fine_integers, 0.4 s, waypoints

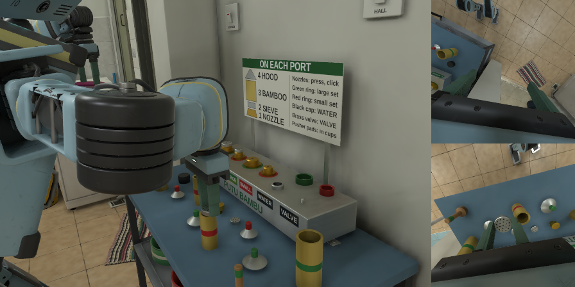R 299 -402 129, 0 -1 -100, 24 97 -1, 34. L 362 300 347, 0 1 -100, 0 100 1, 110. Base. Camera -90 -898 463, 61 73 -30, 75 -66 -7
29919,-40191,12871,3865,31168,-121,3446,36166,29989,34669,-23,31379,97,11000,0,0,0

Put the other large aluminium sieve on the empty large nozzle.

42565,-33504,15262,3863,31179,-99,2449,36240,29992,34639,-23,31382,89,11000,-8,-9,0
